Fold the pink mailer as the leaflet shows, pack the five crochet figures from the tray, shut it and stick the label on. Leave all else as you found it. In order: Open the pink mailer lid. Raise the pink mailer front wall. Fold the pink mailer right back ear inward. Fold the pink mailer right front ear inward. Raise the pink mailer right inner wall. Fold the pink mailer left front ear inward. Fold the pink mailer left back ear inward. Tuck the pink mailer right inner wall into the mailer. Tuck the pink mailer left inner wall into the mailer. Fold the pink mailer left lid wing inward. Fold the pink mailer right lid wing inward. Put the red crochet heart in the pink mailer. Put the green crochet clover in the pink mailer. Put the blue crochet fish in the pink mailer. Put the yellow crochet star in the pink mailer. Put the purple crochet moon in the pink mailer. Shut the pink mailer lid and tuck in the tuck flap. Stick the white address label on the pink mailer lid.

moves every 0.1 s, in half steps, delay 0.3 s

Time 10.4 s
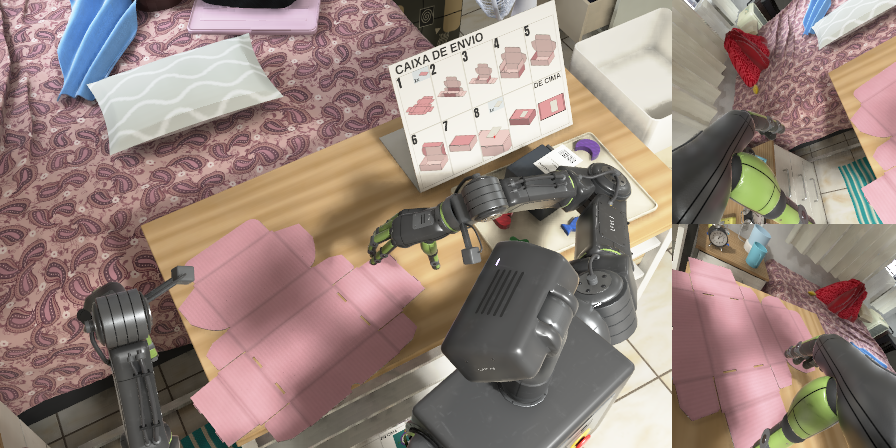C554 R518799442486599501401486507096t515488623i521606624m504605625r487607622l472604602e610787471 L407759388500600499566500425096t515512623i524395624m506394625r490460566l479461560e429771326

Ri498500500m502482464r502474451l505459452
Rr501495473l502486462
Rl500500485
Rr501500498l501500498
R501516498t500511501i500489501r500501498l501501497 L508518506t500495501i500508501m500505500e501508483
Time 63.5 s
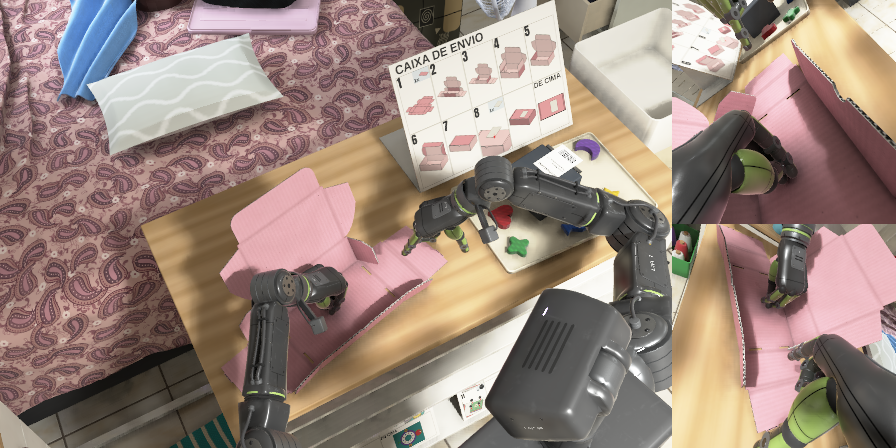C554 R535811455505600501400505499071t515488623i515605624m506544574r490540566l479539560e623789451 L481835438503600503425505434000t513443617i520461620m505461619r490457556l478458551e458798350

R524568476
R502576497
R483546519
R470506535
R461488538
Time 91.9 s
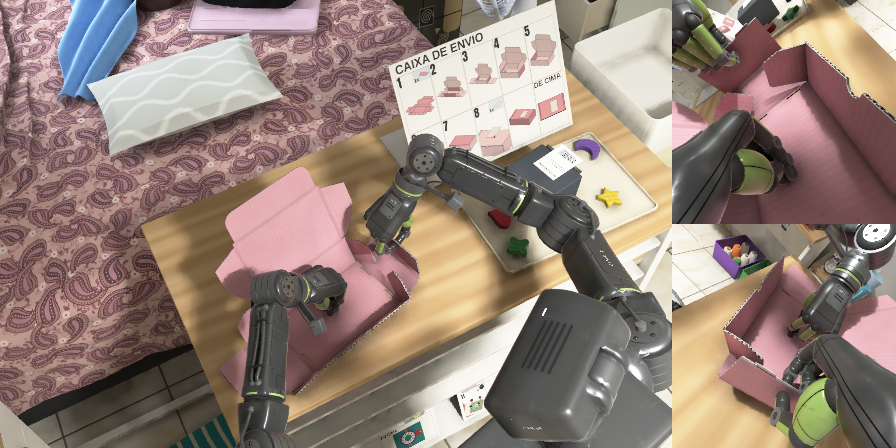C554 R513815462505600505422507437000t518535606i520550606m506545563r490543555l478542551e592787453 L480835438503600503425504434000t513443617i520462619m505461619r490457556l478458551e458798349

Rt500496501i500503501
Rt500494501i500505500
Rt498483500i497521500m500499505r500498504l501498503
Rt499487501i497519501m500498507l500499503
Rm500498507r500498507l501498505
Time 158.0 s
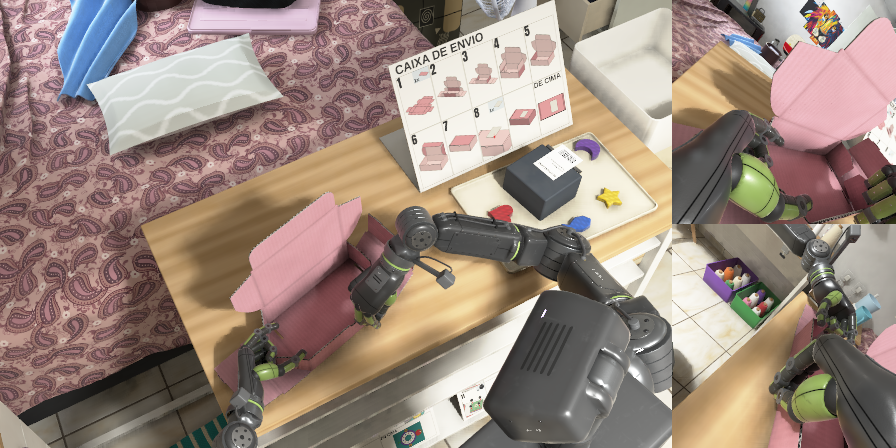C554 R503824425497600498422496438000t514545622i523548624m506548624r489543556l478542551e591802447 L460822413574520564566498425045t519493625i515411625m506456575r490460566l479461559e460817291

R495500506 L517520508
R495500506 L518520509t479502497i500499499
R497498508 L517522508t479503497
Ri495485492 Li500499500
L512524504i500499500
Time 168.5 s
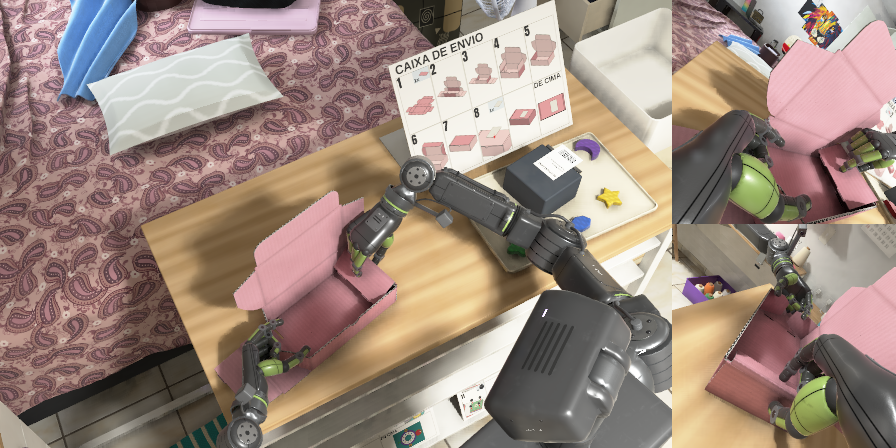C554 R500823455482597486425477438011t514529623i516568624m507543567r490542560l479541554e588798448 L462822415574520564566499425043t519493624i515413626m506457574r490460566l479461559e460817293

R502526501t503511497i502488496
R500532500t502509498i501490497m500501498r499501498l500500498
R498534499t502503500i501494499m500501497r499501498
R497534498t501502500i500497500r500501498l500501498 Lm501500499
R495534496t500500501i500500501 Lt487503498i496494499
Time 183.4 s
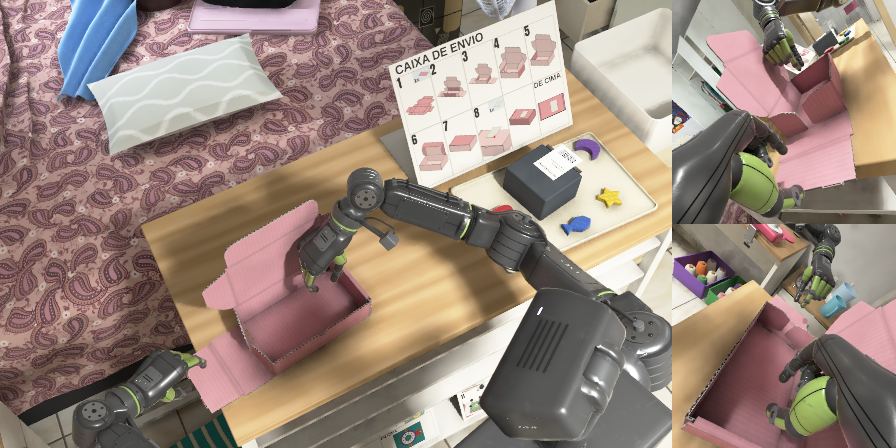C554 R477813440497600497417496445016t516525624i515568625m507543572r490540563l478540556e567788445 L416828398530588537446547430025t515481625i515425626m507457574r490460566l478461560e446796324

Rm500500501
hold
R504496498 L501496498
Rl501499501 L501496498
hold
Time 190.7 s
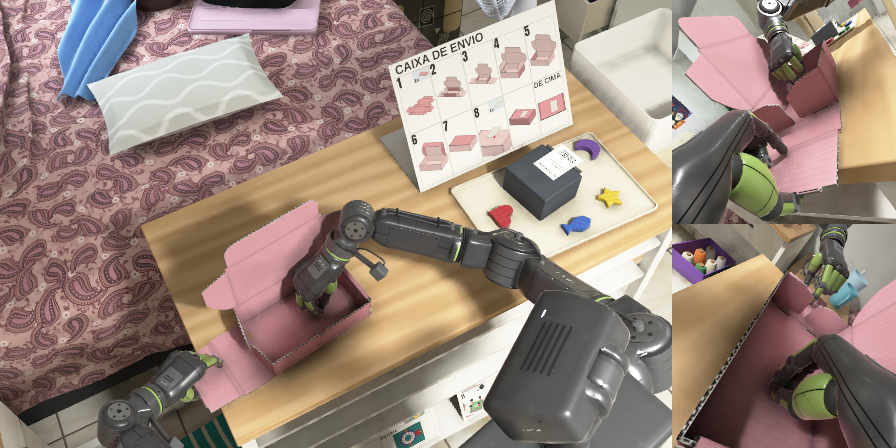C554 R474832439497600498416497446000t515544624i524550625m506550624r490541557l478541552e566796441 L422837402528588537447547429029t514485624i515425626m507457574r490460566l478461560e449802322

L506448505499506502500
L511448509496508502500t500499500
L514450511495510504500t499501500
L519452515492512507500t499502500
L524454518490512510500t499502500
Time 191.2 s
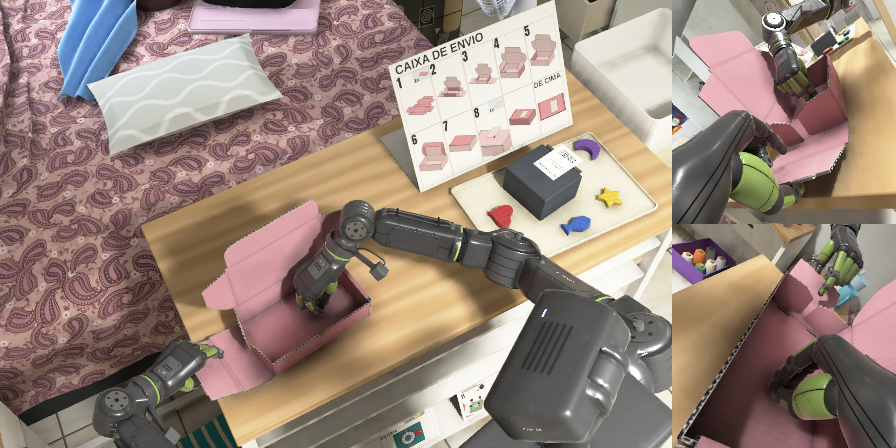C554 R474832439497600498416496446000t515545624i524550625m506550624r490543556l478542551e566796441 L424827403529589536444546431021t517477624i515425626m507457574r490460566l478461560e448800322

L530458520485512513500t499502500
L534464524482512517500t499501500
L539468525483510519500
L540470523483510519500t499500500
L532478517486508515500
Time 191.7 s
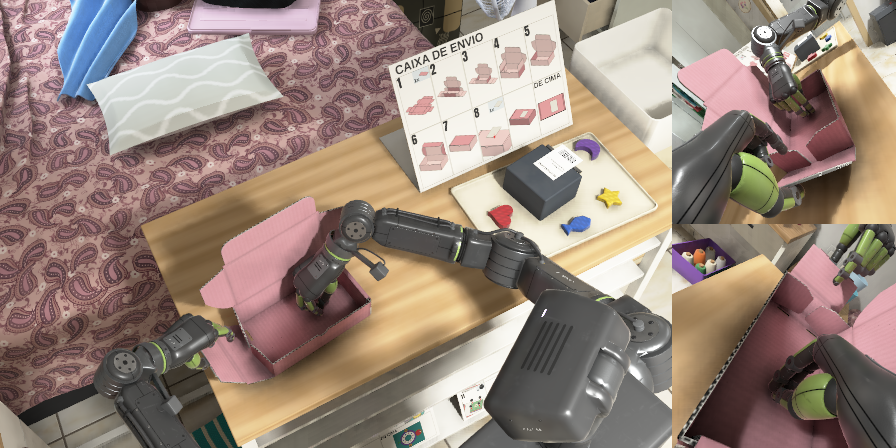C554 R474832439497600498416496446000t515545624i524550625m506550624r490543556l478542551e566796441 L430815407524594523434534433025t516481624i515425626m507457574r490460566l478461560e446794326

L515488509492504507500
hold
Lt501498500
hold
hold
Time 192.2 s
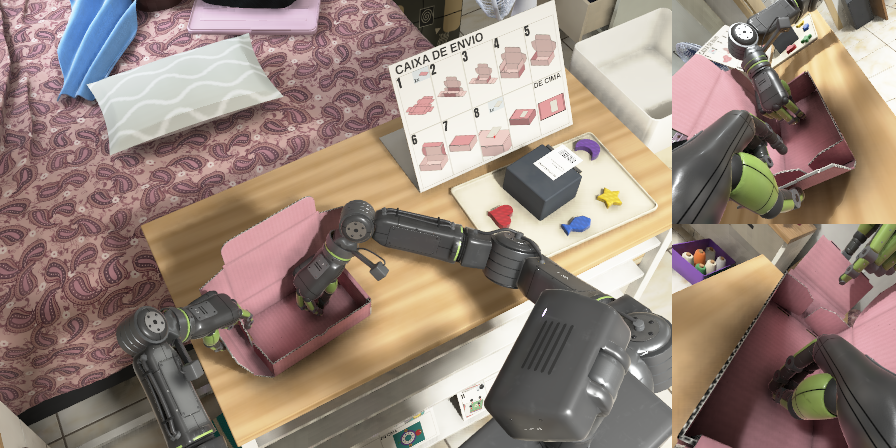C554 R474832439497600498416496446000t516545624i524550625m506550624r490543556l478542551e566796441 L437810411513599511426517435027t514483625i515425626m507457574r490460566l478461560e445789332

hold
L496502502t501498499
L495504504t501497499
hold
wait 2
L500498503498502503500t500501501i500506500
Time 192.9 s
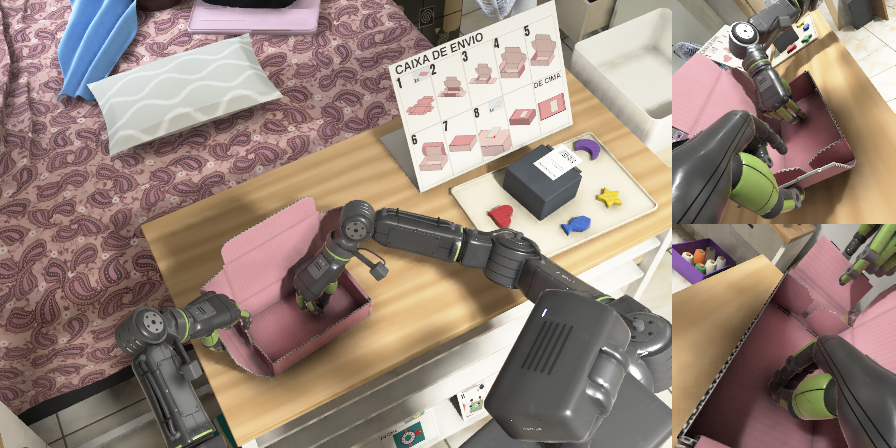C554 R474832439497600498416496446000t515545624i524550625m506550624r490543556l478542551e566796441 L437810411514598511426518435026t515482624i515425626m507457574r490460566l478461560e446789333

L502496504495504506500
L504494505494504508500i500506499
L505494504492504507500t499499500i500507500
L505494504492504507500
L502494504495502506500i500505500
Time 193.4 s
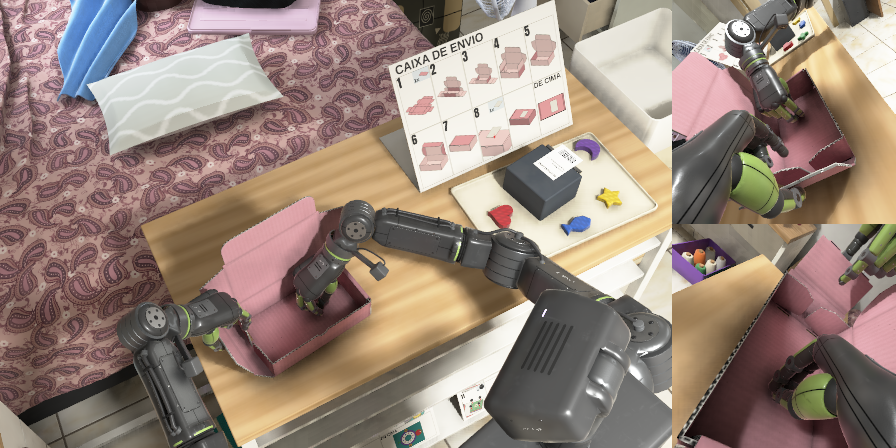C554 R474832439497600498416496446000t515545624i524550625m506550624r490543556l478542551e566796441 L437810411511599509425514436025t516483625i515430626m507457574r490460566l478461560e446788334

L500494503498502503500i501507500
hold
Li500506500
Li500506500
Li500506500
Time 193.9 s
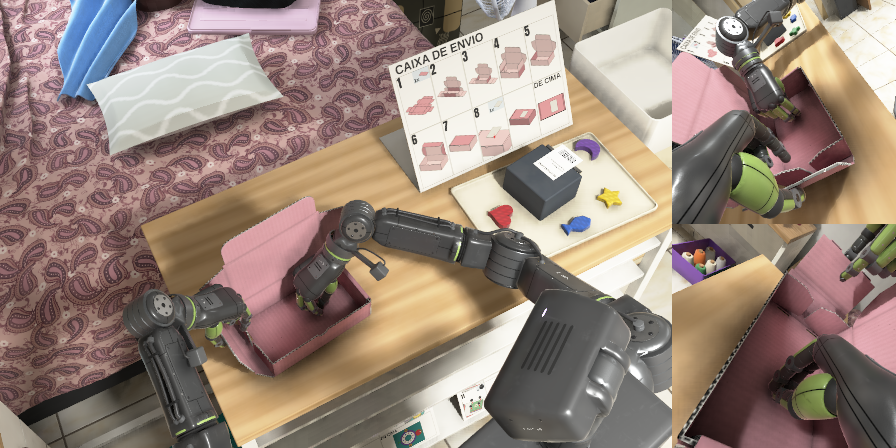C554 R474832439497600498416496446000t515545624i524550625m506550624r490543556l478542551e566796441 L438808412506600504422507437020t515483625i516439626m507457574r490460566l478461560e446786336

Li501507499
Lt500491499i501505498l501500499
Lt501484497i502510495m500500498r500500498l501499498
Lt502478495i503514493m500500497r500500497l501500497
Lt501482495i502513493m500500497l501500497
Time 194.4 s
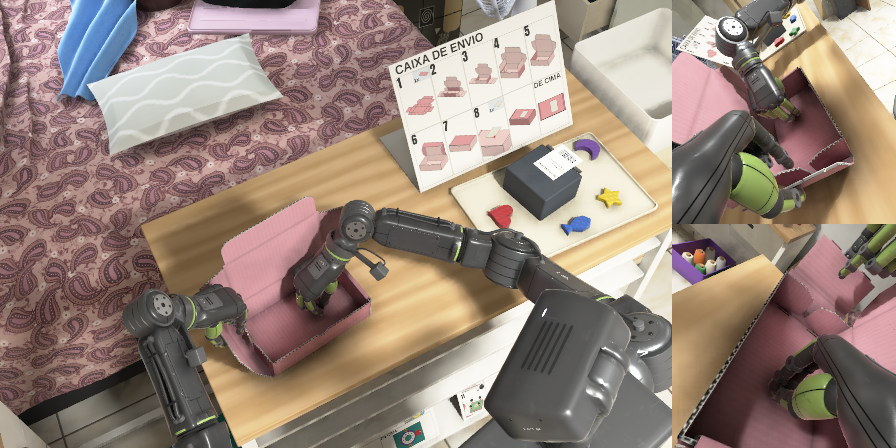C554 R474832439497600498416496446000t515545624i524550625m506550624r490543556l478542551e566796441 L438808412506600504422507437016t515483625i517448626m507457574r490460566l478461560e446786336

Lt501486496i501510495m500500497r500500497l501500497
Lm500500497r500500497
L500500500i500511496m500500497l500500498
Lt501485496i501512495m500500497r500499497l500500498
Lt502485496i502513494m500500497l500499498
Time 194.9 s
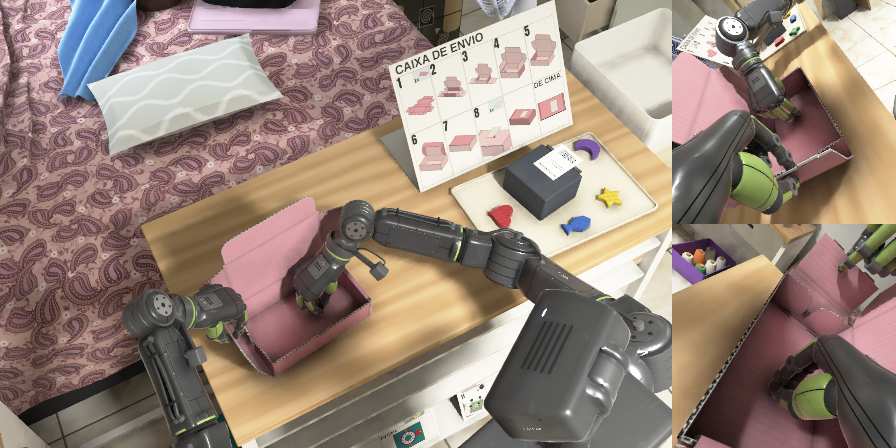C554 R474832439497600498416496446000t515545624i524550625m506550624r490543556l478542551e566796441 L438808412506600504422507437000t516469623i520457622m507457570r490460562l479461556e446786336

Lt502483495m500500497r500499497l500499498
L500502503499500502500
L510504510491500511500m500499498r500499498l500499498
L521506516484500521500
L527508521480500525500
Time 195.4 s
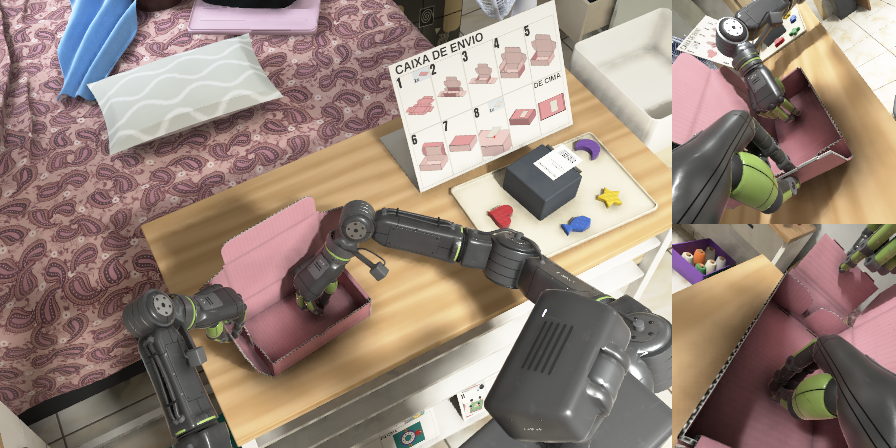C554 R474832439497600498416496446000t515545624i524550625m506550624r490543556l478542551e566796441 L438808411506600504422507437000t515470623i518458622m507457565r490459558l478460553e446786336

L527512521478500526500i502512494m500499499r500499499
L521518516478502526500e509482527
L513524510479502524500
L502532504480500525500
L497538500482500524500
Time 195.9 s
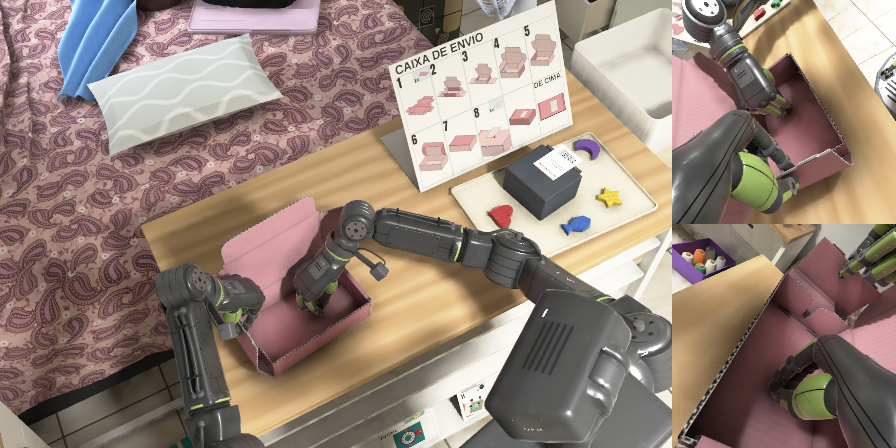C554 R475832439497600498416496446000t515545624i524550625m506550624r490543556l478542551e566796441 L443809415486598488424482438000t515470623i518458622m507455563r490458556l478459551e447783342

L491538495487500517500
L486534492490500510500
L488522493t503483495i503514493r500499500l500499500
L494510498499500502500
hold
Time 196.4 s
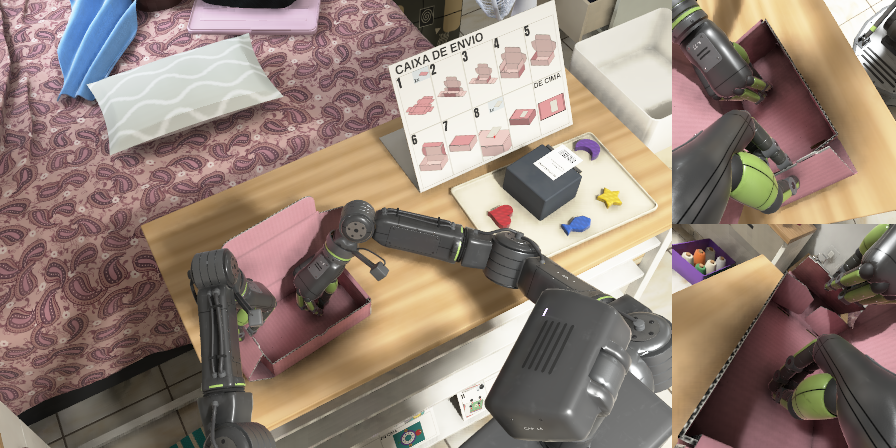C554 R475832439497600498416496446000t515545624i524550625m506550624r490543556l478542551e566796440 L442815415468591474429459443000t515470623i518457623m507455563r490458556l478459551e449781346

hold
L489492491511500486500t502487497i502510495
L479482484521500473500t501495499i501503498
L471480478524500468500t500501500i500499500
L470484480524500468500t500503500i499497501
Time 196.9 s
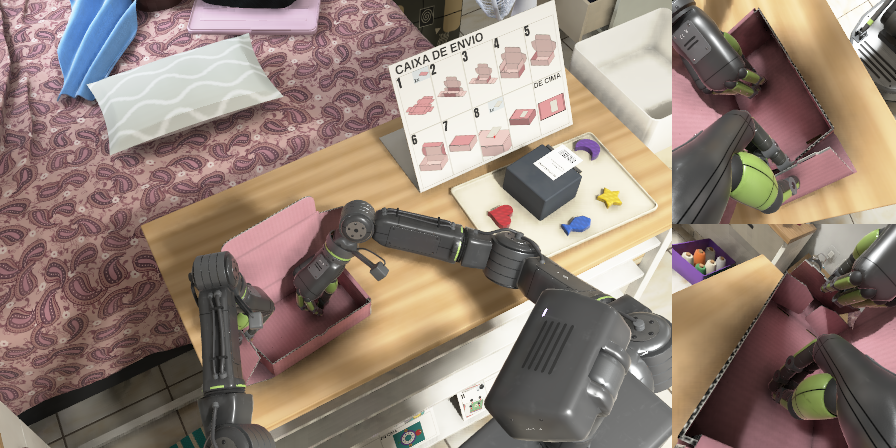C554 R475832439497600498416496446000t515545624i524550625m506550624r490543556l478542551e566796441 L441818414466590472430456444000t515470623i518457623m507455563r490457556l478458551e449782346

L469486478524500468500t501505500i499496502
L467486477525498471500t501516500i497474502m500501505r500502503l501502503
L464480472525494471500t501522500i498473502m500501506r500501503l501503504
L460476467525490471500t500514500i498476500m500500506r500502507l500501504
L454480462524488473500t499502500i499489499m500500502r500500504l500501502
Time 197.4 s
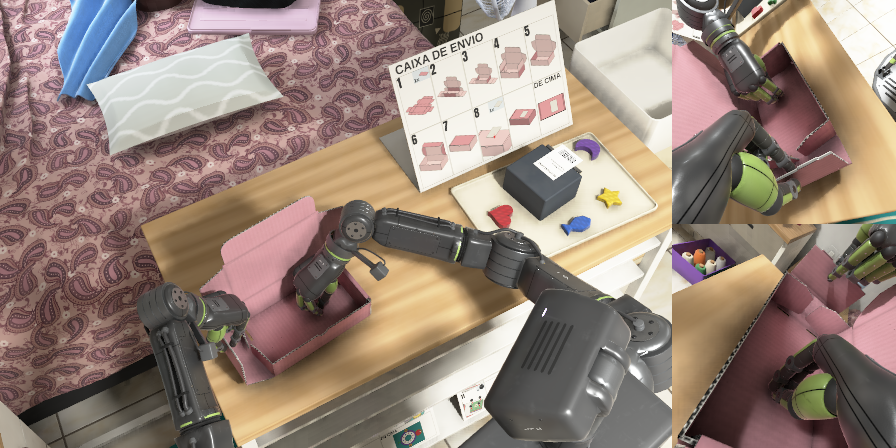C554 R474832439497600498416496446000t515545624i524550625m506550624r490543556l478542551e566796441 L435814409494600494422492437006t515475624i517452625m507455563r490457556l478458551e445784337

L449490461522488474500t500492500m500501505r500500504l500500502
L446500461521490476500t500491501i500499500r500500502
L448506463519492479500l500500502
L467506477513496487500t500497500m500500502r500500502
L488502493r500500502l500500502
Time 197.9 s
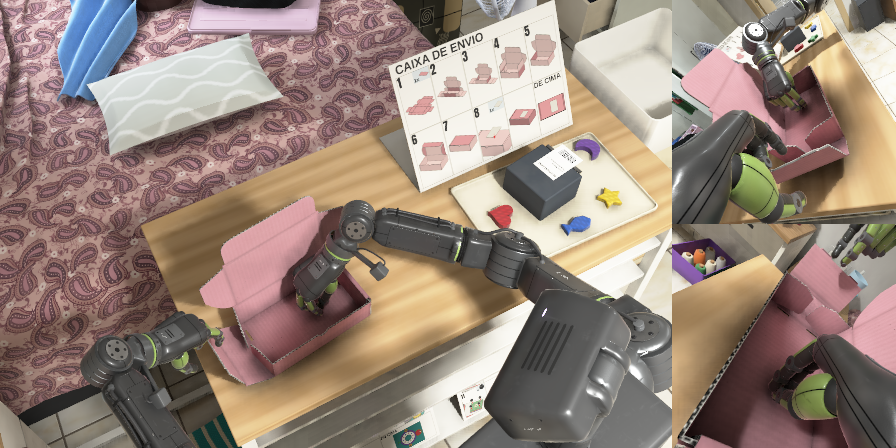C554 R474832439497600498416496446000t515545624i524550625m506550624r490543556l478542551e566796441 L424809400518597518431526432030t515486624i515425625m507456571r490459563l478460556e443787326

Lr500501501
Lr500501501
L499504502500500500500l501500501
L496524505504500495500
L498546509509500492500
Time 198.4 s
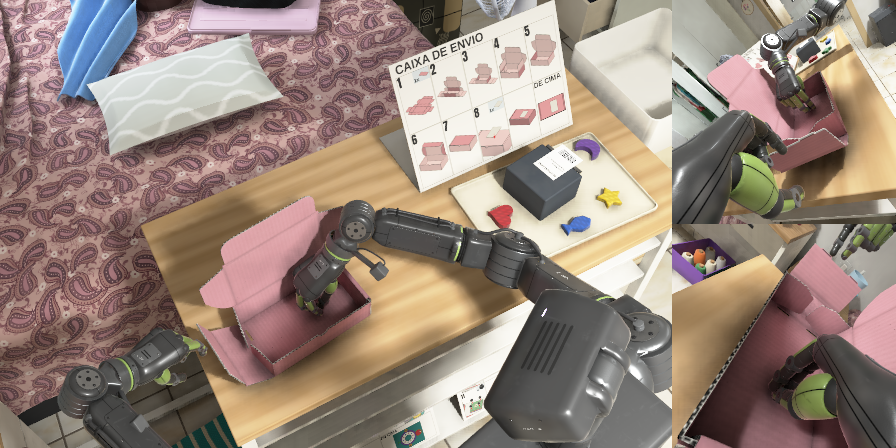C554 R474832439497600498416496446000t515545624i524550625m506550624r490543556l478542551e566796441 L419810396526593526435536433026t515482624i515425625m507457574r490459566l478460558e443788324

L508550516510500490500
L521540521510502490500
L532522527508506493500
L541506532505510494500e510512510
L543498536505510494500
